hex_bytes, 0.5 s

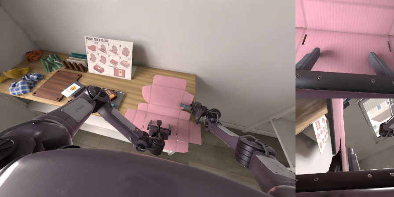R 217 592 368, -95 -12 30, -21 -46 -86, 13. L 79 675 265, 18 63 76, 97 0 -23, 110. Base. Head 12 55. Camera 1553, 0 82 57, 100 0 0

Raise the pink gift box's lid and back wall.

86B9B27FC7D99D94BBD60800800800800800800000800800800800800
